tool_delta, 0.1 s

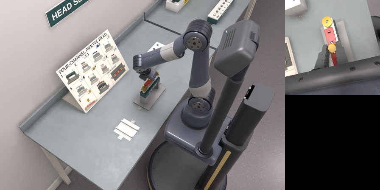R 49 1089 957, 25 89 38, 83 0 -55, 18. Base. Camera 1262, 0 79 61, 100 -1 0

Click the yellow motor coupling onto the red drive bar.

R493500514500499500482 B500500500
